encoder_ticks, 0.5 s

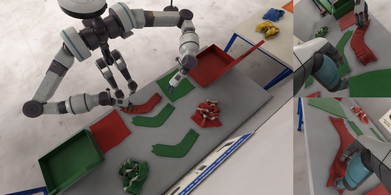R joints 64 68 -80 138 36 -45 29, 430 -138 847, 1 2 -100, 64 77 2, 55, tips 22 20 153, 30 95 155, 6 96 154. L joints 78 67 -63 113 101 -62 -41, 591 250 990, 1 1 -100, -20 98 0, 45, tips 21 -25 153, 30 -90 154, 6 -91 154. Torso joints 500. Base. Camera 948 -192 1988, -38 20 -90, 59 80 -7
2777,2827,1136,3613,2462,1538,2377,55,22,20,153,30,95,155,6,96,154,2934,2816,1330,3339,3192,1342,1580,45,21,-25,153,30,-90,154,6,-91,154,500,0,0,2048

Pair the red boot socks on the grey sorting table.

2773,2824,1136,3610,2457,1540,2379,56,22,20,153,30,96,155,6,96,154,2934,2816,1330,3337,3194,1340,1579,45,22,-25,153,30,-90,154,6,-91,154,500,0,0,2048
